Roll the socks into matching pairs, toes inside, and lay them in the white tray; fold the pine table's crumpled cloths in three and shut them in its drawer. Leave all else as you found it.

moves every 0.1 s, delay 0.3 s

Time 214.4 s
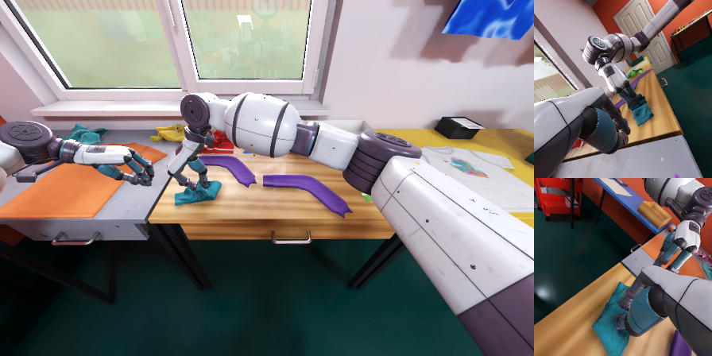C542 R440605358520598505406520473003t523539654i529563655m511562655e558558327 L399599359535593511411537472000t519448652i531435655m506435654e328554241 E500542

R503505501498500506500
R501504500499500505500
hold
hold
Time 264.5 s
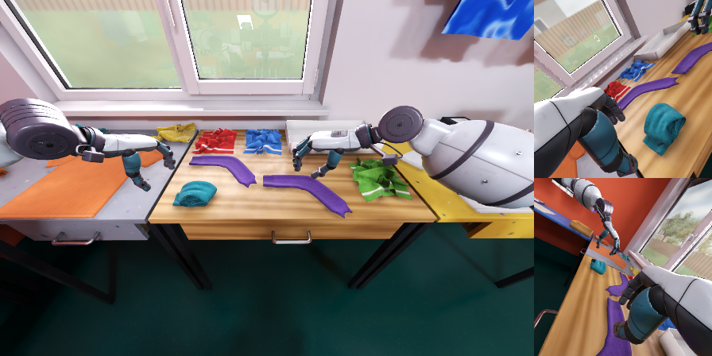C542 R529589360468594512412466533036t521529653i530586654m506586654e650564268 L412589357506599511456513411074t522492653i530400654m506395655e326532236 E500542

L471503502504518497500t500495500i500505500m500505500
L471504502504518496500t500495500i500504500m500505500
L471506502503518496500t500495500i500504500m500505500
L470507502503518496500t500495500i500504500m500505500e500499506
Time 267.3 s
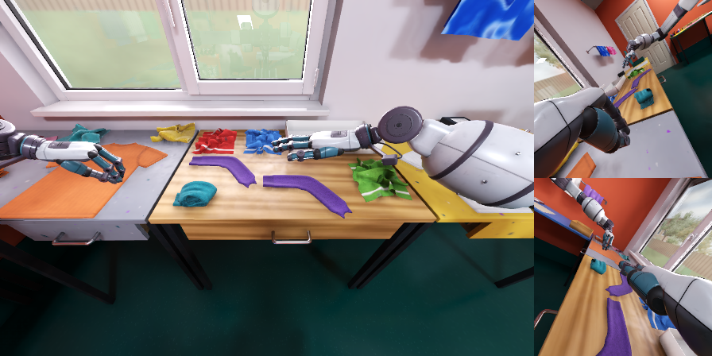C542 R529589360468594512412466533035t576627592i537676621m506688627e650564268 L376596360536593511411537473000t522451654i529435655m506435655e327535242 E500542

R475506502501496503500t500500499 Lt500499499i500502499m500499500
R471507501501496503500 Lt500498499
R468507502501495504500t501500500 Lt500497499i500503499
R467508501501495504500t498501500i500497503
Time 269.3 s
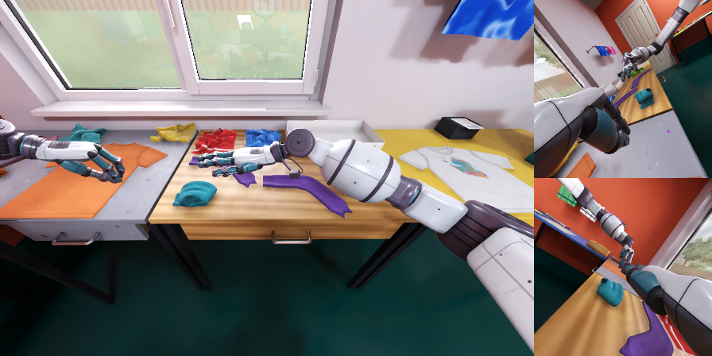C542 R466604361453588501412453504035t573628591i537677620m506689626e607586303 L376595360535593511411537473000t521450653i530436655m506436654e327535242 E500542

R462509495501496501500e468506512
R465510495501496501500
R468510495500496500500
R473512495500497500500
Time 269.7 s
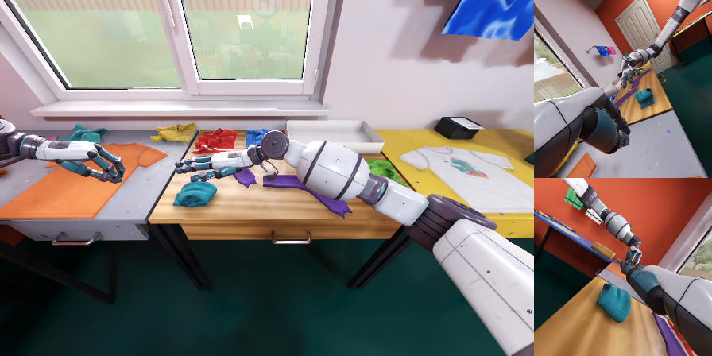C542 R449608359454589498411454498035t573628591i537677620m506689626e593589309 L376595360535593511411537473000t521450653i530436655m506436654e327535242 E500542

R478514496500497500500
R485518497
R489520497500498500500
R493524498e492510496
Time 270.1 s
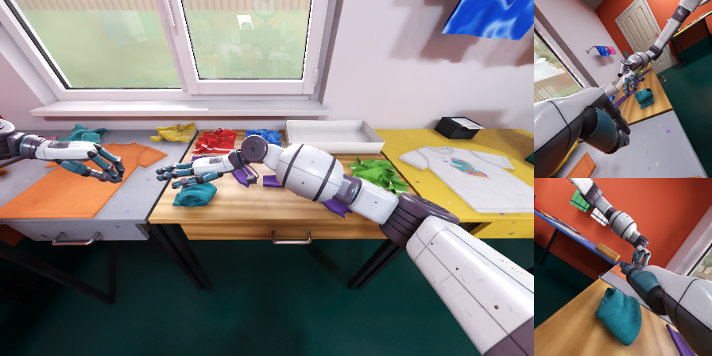C542 R436612357454589496412453494035t573628591i537677620m506689626e582592311 L376595360536593511411537473000t521450653i530436655m506436654e327535242 E500542

R495526498e494511495
R498523499500499500500e496511495
R499517499e497509496
R500509500e499504498
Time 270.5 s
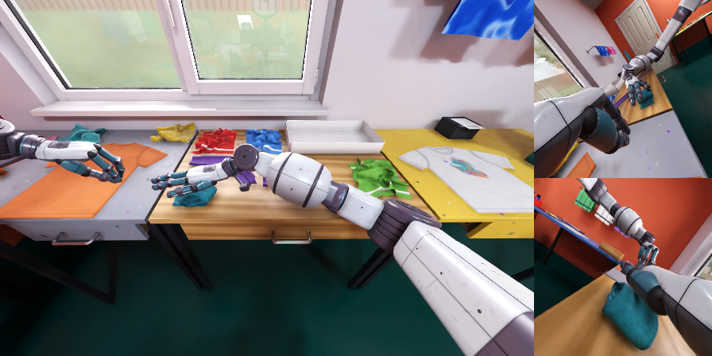C542 R432621356454589495412454491035t573628591i537677620m506689626e578597310 L376595360536593511411537473000t521450653i530436655m506436654e327535242 E500542

Re500501499
hold
hold
hold
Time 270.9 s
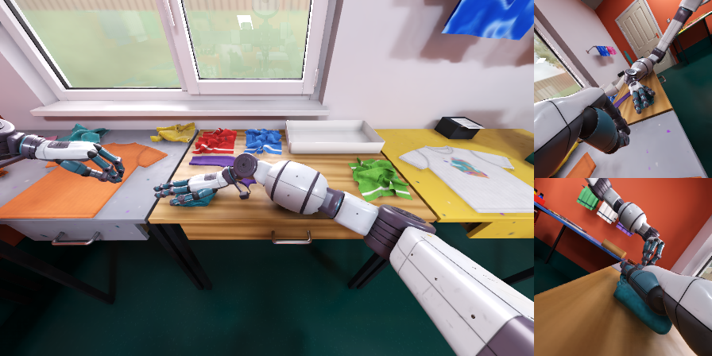C542 R431627355454588494412453490035t573628591i537677620m506689626e577599308 L376595360536593511411537473000t521450653i530436655m506436654e327535242 E500542

Rt499500501
Re502496502
R499500500e505485508
R499499500e508474513
Re508468514
R500499500500500501500e507468513
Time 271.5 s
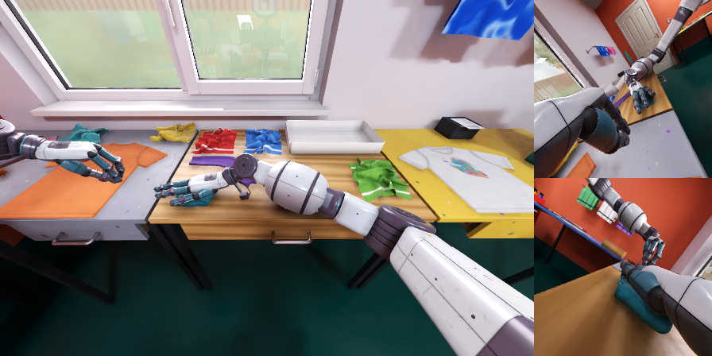C542 R431627355454589494412453490035t572628592i537677620m506689626e578596310 L376595360536593511411537473000t521450653i530436655m506436654e327535242 E500542

Rt500501499e505469513
Re503471512
R499500500e501471511
Re499472510
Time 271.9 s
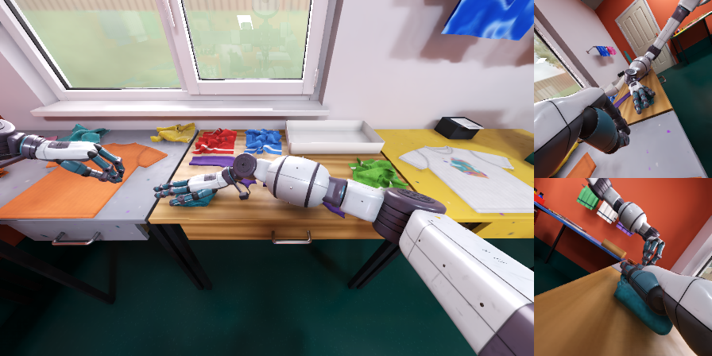C542 R431627356453588494412453491035t572628592i537677619m506689626e581583316 L376595360536593511411537473000t521450653i530436655m506436654e327535242 E500542

Rt501499500e499475509
hold
Rt499500500
hold
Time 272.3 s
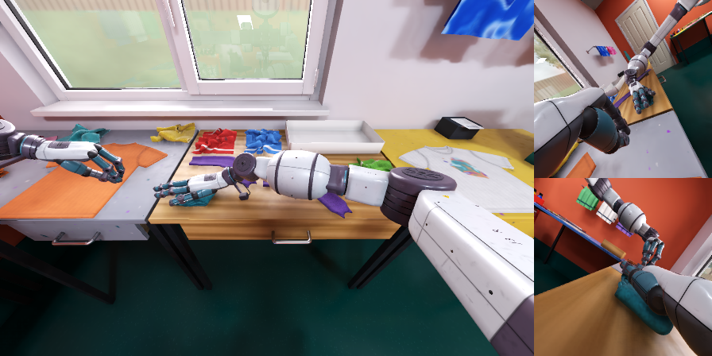C542 R431627356453588495412453491035t573628591i537677620m506689626e581572320 L376596360536593511411537473000t521450653i530436655m506436654e327535242 E500542

hold
hold
R503500501
R506500501
R510500502
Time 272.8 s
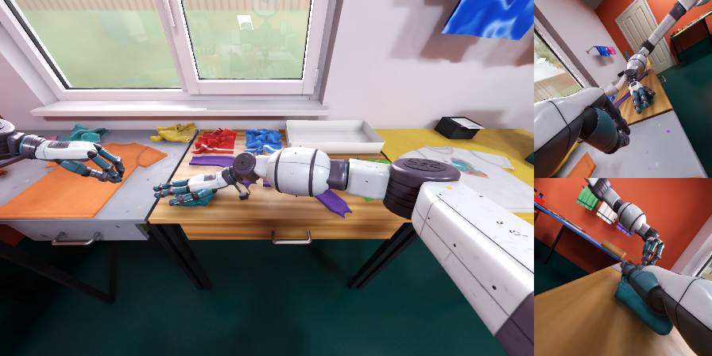C542 R431627356453588494412453491035t572628591i537677619m506689626e581571320 L376595360536593511411537473000t521450653i530436655m506436654e327535242 E500542

R512500502
R514500503
R515500503e512497497
R516500503
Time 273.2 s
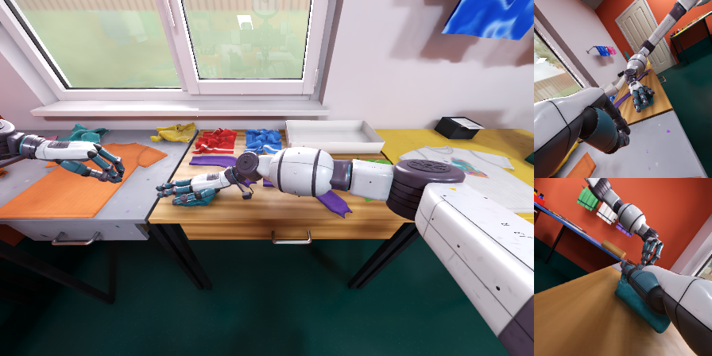C542 R435627356453588494412453491035t572628591i537677619m506689626e584571319 L376595360536593511411537473000t521450653i530436655m506436654e327535242 E500542

R516500503
R516501503500501500500
R516500503
R516500502
